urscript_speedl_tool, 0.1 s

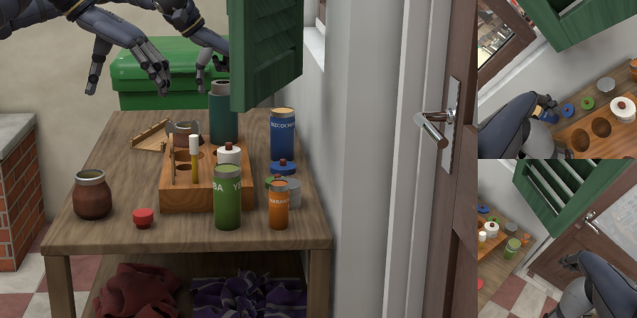R -186 264 1053, 0 100 0, 100 0 3, 96, tips 15 -12 123, 21 106 124, 4 106 125, -13 107 122, -28 104 102. L -47 365 1449, -1 100 1, -100 -1 -10, 67, tips 15 -6 125, 24 -87 125, 6 -88 125, -10 -40 66, -21 -39 60. Base. Camera 1321, -1 35 94, 100 1 0

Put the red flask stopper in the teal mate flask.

speedl(in_tool([-0.099, 0.008, 0.014, 0.00, 0.00, 0.00]), a=5) # right
rq_move(0) # right
set_thumb([0.000, 0.000, 0.000]) # right
set_index([0.000, 0.000, 0.000]) # right
set_middle([0.000, 0.000, 0.000]) # right
set_ring([0.000, 0.000, 0.000]) # right
set_little([0.000, 0.000, 0.000]) # right
speedl(in_tool([0.259, 0.115, 0.000, 0.00, 0.04, -0.20]), a=5) # left
rq_move(76) # left
set_thumb([0.000, 0.000, 0.000]) # left
set_index([0.000, 0.000, 0.000]) # left
set_middle([0.000, 0.000, 0.000]) # left
set_ring([0.000, 0.000, 0.000]) # left
set_little([0.000, 0.000, 0.000]) # left
set_base([0.000, 0.000, 0.00])
